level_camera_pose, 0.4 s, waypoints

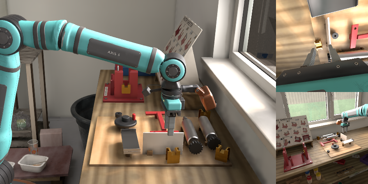R 122 548 1104, 0 100 1, -12 -1 99, 43. Base. Camera 1459, 1 35 94, 100 -2 0
R531637526500600501488499599043 B500500500

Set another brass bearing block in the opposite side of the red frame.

R532649521500600500487500599043
